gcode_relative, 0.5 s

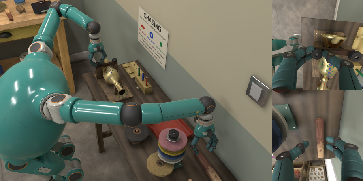R 611 -571 100, 0 -19 -98, 100 -7 1, 46, tips 0 -32 145, 12 31 146, -12 31 147. L 403 214 127, 1 0 -100, 100 2 1, 21, tips 0 20 145, 12 -17 145, -12 -20 146. Base. Camera 3 -1145 1092, 33 69 -64, 90 -43 1

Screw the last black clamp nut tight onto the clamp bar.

T1 G91 G1 X0.0 Y0.0 Z0.0 A0.0 B0.0 C0.0 S46.4
T2 G91 G1 X-0.8 Y-1.1 Z-0.2 A0.6 B0.4 C-57.1 S6.5
